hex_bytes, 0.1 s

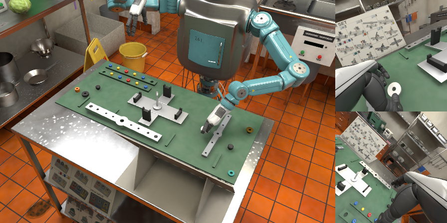R -124 648 1215, 0 100 0, -49 0 -87, 96, tips 15 -12 123, 21 106 124, 4 106 125. L 181 952 879, -31 93 18, 49 0 87, 30, tips 16 -15 107, 16 -78 108, 6 -43 75. Base. Camera 978, 1 70 72, 100 -1 0

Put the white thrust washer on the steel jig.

8008008008008008000008008008008008008008008008007E67FD843800800800AE8800800800800800800800800800800800800
